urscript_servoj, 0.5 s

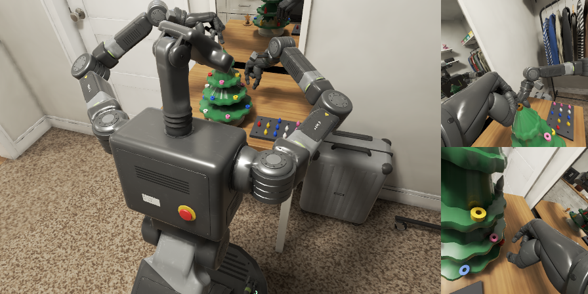R joints 93 17 -71 68 91 -66 -5, 608 25 915, -12 12 -99, 57 82 3, 13, tips 15 27 124, 16 67 126, 7 44 74, -10 40 66, -21 40 59. L joints 104 54 -63 104 107 -51 16, 511 100 1132, 9 -58 -81, -69 56 -47, 0, tips 21 -44 80, 17 -47 124, 6 -44 74, -10 -40 66, -22 -39 60. Torso joints 189. Base. Camera -377 -325 1596, 63 33 -70, 40 -91 -7
servoj([1.6212, 0.3028, -1.2369, 1.1913, 1.5910, -1.1487, -0.0922]) # right
rq_move(220) # right
set_thumb([0.015, 0.027, 0.124]) # right
set_index([0.016, 0.067, 0.126]) # right
set_middle([0.007, 0.044, 0.074]) # right
set_ring([-0.010, 0.040, 0.066]) # right
set_little([-0.021, 0.040, 0.059]) # right
servoj([1.8118, 0.9437, -1.1000, 1.8214, 1.8690, -0.8859, 0.2868]) # left
rq_move(255) # left
set_thumb([0.021, -0.044, 0.080]) # left
set_index([0.017, -0.047, 0.124]) # left
set_middle([0.006, -0.044, 0.074]) # left
set_ring([-0.010, -0.040, 0.066]) # left
set_little([-0.022, -0.039, 0.060]) # left
set_torso([0.189])
set_base([0.000, 0.000, 0.0000])

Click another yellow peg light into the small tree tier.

servoj([1.5724, 0.6231, -1.2550, 1.6627, 1.4816, -1.1268, 0.2524]) # right
set_middle([0.006, 0.044, 0.073]) # right
set_little([-0.021, 0.040, 0.060]) # right
servoj([1.8104, 0.9444, -1.1000, 1.8216, 1.8694, -0.8853, 0.2855]) # left
set_index([0.017, -0.048, 0.125]) # left
set_middle([0.006, -0.043, 0.074]) # left
set_ring([-0.010, -0.040, 0.067]) # left
